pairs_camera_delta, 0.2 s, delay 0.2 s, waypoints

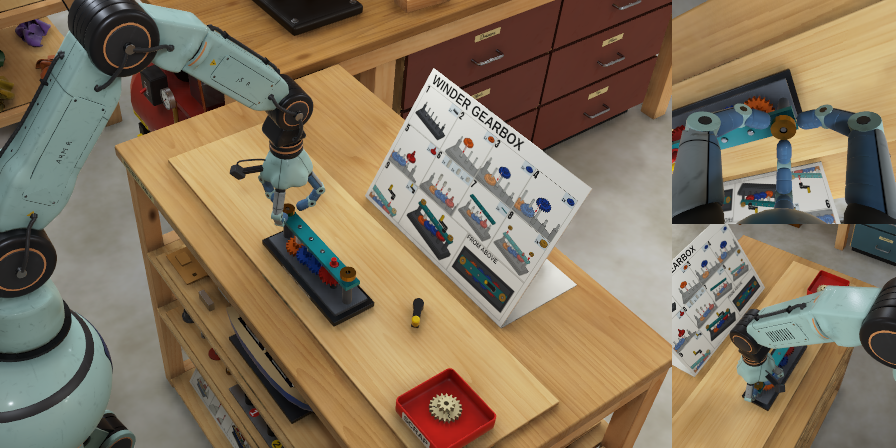R -91 -24 1652, -2 72 69, 25 -66 70, 34, tips 0 -25 133, 21 12 133, -22 13 132. Base. Camera 1222, 2 -72 -69

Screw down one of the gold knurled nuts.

position x=+0 y=+1 z=-1 rotation rx=+1.1 ry=-39.7 rz=-38.0 grip=-10 thumb thumb_x=+0 thumb_y=+6 thumb_z=+0 index index_x=-4 index_y=-2 index_z=+0 middle middle_x=+4 middle_y=-2 middle_z=+0 | base forward=+0 left=+0 turn_left=+0.0
